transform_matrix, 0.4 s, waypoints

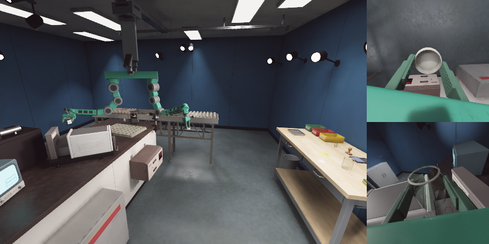R 356 -636 341, 96 21 -17, 21 -98 0, 70. L 317 614 184, 11 13 -98, 77 -64 0, 59. Base. Camera 2158 215 836, -94 18 -29, 18 98 0
right matrix: 0.168 0.214 0.962 0.356 0.037 -0.977 0.211 -0.636 0.985 0.000 -0.172 0.341; gripper: 0.070
left matrix: 0.633 0.766 0.114 0.317 0.754 -0.643 0.134 0.614 0.175 0.001 -0.984 0.184; gripper: 0.059
base: 0.000 0.000 0.000

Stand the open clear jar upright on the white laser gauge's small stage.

right matrix: 0.168 0.213 0.963 0.356 0.037 -0.977 0.210 -0.636 0.985 0.000 -0.172 0.341; gripper: 0.061
left matrix: 0.633 0.766 0.114 0.317 0.754 -0.643 0.133 0.615 0.175 0.002 -0.985 0.184; gripper: 0.050
base: -0.014 -0.045 -0.022
